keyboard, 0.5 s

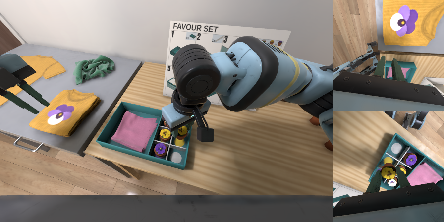R 47 336 179, 0 100 0, -87 0 -49, 40. L -356 260 213, 15 99 -7, 43 0 90, 20. Base. Head 0 53. Camera 431, 0 80 60, 100 0 0

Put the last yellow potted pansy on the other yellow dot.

R> a1 f41 x10
